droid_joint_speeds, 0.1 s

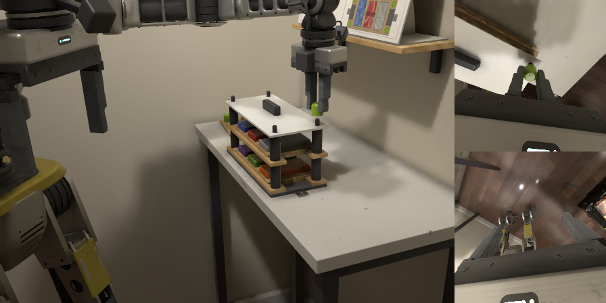R joints 114 56 -93 122 -69 97 -114, 348 -205 295, 0 0 -100, 0 -100 0, 110. L joints 84 54 -80 79 -94 94 -101, 510 354 183, 0 0 -100, 82 -57 0, 23. Torso joints 452. Base. Camera 701 -591 465, -36 86 -37, 93 37 -5

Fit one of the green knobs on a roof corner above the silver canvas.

[0.00, -0.01, 0.00, 0.00, 0.00, 0.00, 0.01, 0.00, -0.01, 0.00, -0.01, -0.01, 0.00, 0.01, -0.02, 0.88, -0.001, 0.000, 0.000, 0.00]
